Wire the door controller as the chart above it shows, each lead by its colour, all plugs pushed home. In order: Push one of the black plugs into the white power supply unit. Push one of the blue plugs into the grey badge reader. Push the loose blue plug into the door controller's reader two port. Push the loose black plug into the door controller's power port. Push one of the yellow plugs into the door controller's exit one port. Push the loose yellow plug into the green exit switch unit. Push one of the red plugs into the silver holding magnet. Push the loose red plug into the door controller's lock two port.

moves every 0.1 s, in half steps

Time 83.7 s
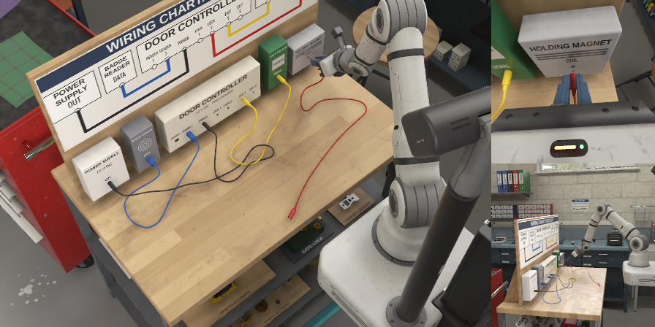C555 R548857605451562561578500563010e582741522

R500500500
R500500500
R497500503
R496500505
R493500508
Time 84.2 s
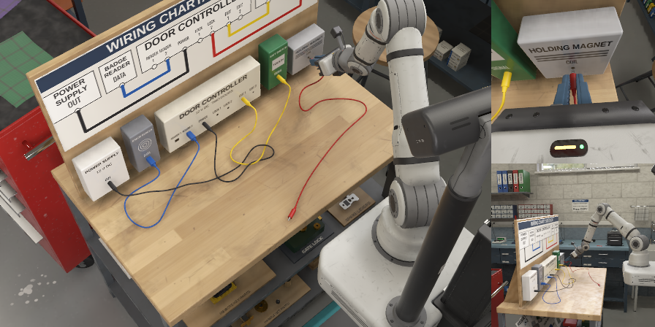C555 R548857606450562561578500563010e582742523

R493500508
R492500510
R493500508
R492500510
R489500513
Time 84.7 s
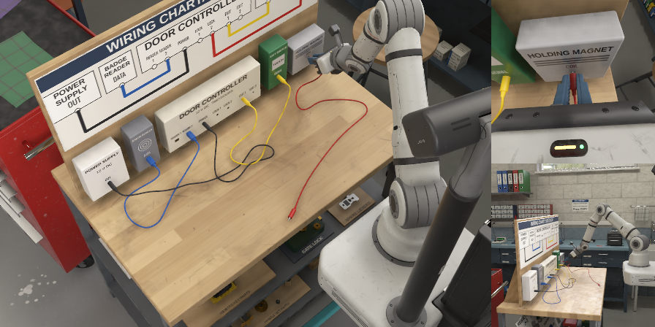C555 R547857608451562561578500563011e581743523

R488500515
R485500516502500501500
R485500516
R499500502500500500500
hold
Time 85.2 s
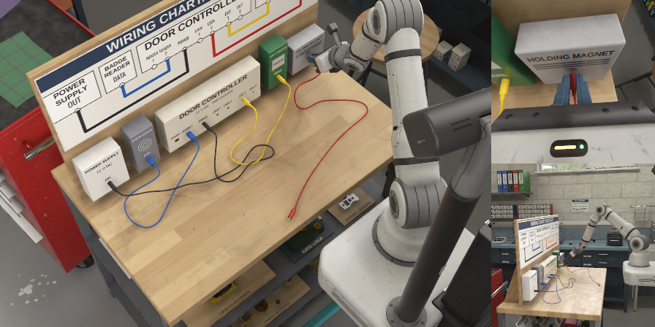C555 R546857609451563561578500562010e580743523

hold
R497500501502500501500
hold
hold
R498500499502500501536
